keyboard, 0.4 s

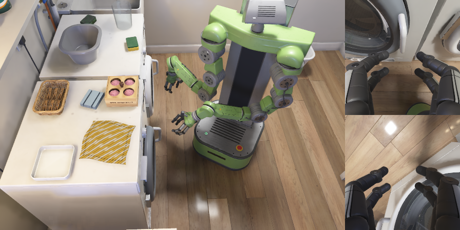R 1 1485 1391, -3 100 2, -62 0 -78, 50, tips 18 -33 146, 18 33 147, -18 33 147, -18 -33 146. L 22 1394 977, -74 67 -3, -3 0 100, 50, tips 18 33 147, 18 -33 147, -18 -35 147, -18 33 146. Base. Camera 1914, 0 79 61, 100 0 0

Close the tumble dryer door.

L> d14 r10 w1
